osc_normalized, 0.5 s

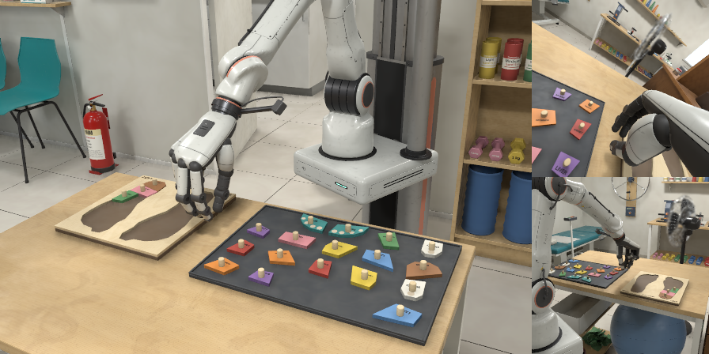R 648 197 79, 1 0 -100, 98 18 1, 16, tips 21 48 176, 34 85 178, 9 85 178, -14 57 94, -30 55 84. Camera 1140 1083 588, -53 -74 -40, -80 60 -4

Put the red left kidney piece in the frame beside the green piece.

[-0.107, 0.450, -0.074, -0.006, -0.003, -0.075, 0.77, 0.000, 0.000, 0.000, 0.000, 0.000, 0.000, 0.000, 0.000, 0.000, 0.000, 0.000, 0.000, 0.000, 0.000, 0.000]
